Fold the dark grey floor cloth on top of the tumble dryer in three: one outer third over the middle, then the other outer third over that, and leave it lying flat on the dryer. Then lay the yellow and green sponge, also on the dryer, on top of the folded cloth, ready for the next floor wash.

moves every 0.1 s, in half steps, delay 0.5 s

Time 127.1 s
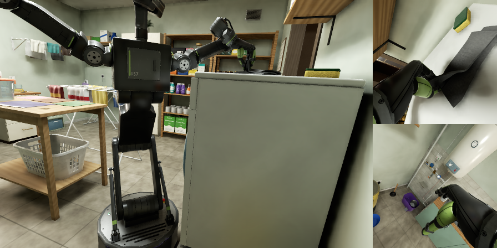C514 R400427393503597476509476403096t515488623i521606624m504606625r487607622l472604602e340438428 L573482473530592525405527515001t515466625i522449626m504450627r487453622l472451609e561443537

Lt500524500i500470500m501471500r498466501l500468501
Lt500525500i499475499m501473499r501473499
Li499486498m500486498r502486498l502486498
Li500493499m500493499r502494498l502492498
hold
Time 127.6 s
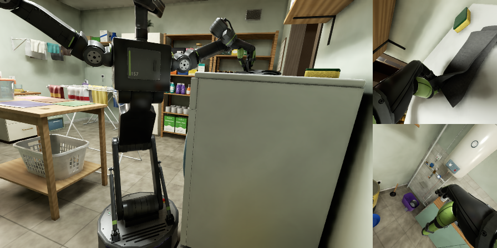C514 R400427393503597476509476403096t515488623i521606624m504606625r487607622l472604602e340438428 L573482473531592525405528515003t515465625i521447626m503448626r486448623l471446610e561443537

hold
hold
hold
hold
L498498502500500502500
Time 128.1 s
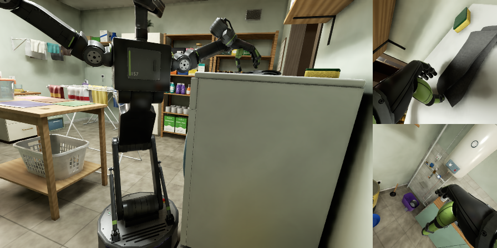C514 R400427393503597476509476403096t515488623i521606624m504606625r487607622l472604602e340438428 L573482473531592525405528515058t515490625i521417626m504417626r487416622l472415610e561443537

L499496506506508507500
L500496510511516514500e507526517
L498498513514520518500e509532516
L498498513516520517500e509530515
L500496512514520518500e507528513
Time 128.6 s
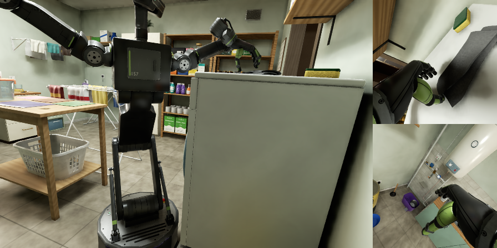C514 R400427393503597476509476403096t515488623i521606624m504606625r487607622l472604602e340438428 L573482473530592525405527515060t515491625i521416626m504416626r487415621l473413609e561443537

L498498513514520518500e506526511
L498498511514520518500
L500496510514520518500
L508484509508512511500
L518472507
